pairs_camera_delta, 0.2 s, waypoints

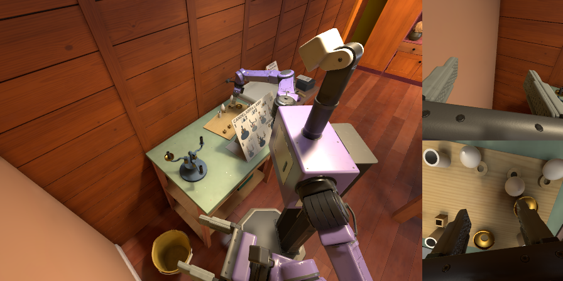R 179 -311 1500, -14 65 75, 27 -70 66, 66. L -34 220 422, -93 -18 32, 36 -59 72, 94. Base. Camera 1001, -4 -69 -72

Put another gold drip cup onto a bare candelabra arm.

R: position x=+31 y=-9 z=+48 rotation rx=+0.2 ry=+1.4 rz=+0.7 | L: position x=+0 y=+0 z=+0
